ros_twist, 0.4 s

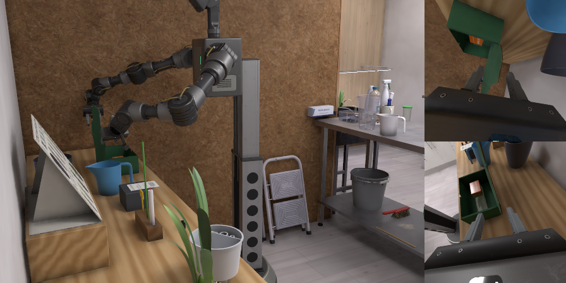R 675 -259 207, -5 80 -60, 100 7 0, 50. L 582 179 202, 29 -80 -53, 94 34 0, 51. Base. Camera 500 2040 624, -20 -95 -23, -98 21 -2

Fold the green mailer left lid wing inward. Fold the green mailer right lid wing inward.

right_twist: {linear: {x: 0.001, y: 0.044, z: -0.036}, angular: {x: 0.00, y: 0.02, z: 0.00}}
right_gripper: {position: 0.043}
left_twist: {linear: {x: 0.017, y: -0.044, z: -0.029}, angular: {x: 0.00, y: 0.00, z: 0.00}}
left_gripper: {position: 0.043}
cmd_vel: {linear: {x: 0.000, y: 0.000}, angular: {z: 0.000}}
